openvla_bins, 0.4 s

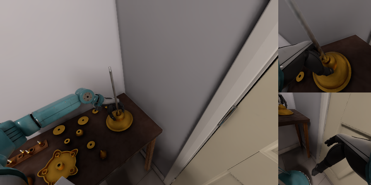R 239 457 372, -47 49 73, 41 -61 68, 96, tips 15 -12 123, 21 106 124, 4 106 125. L -118 126 674, 28 84 46, -63 52 -57, 35, tips 15 -12 125, 15 -79 125, 6 -45 62. Base. Head 24 42. Camera 601, 0 -74 -67

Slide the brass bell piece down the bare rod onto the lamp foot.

128 128 128 128 128 128 255 128 128 128 128 128 128 128 128 128 124 123 127 128 127 127 107 127 153 132 126 104 133 128 128 128 128 128 128 128 128
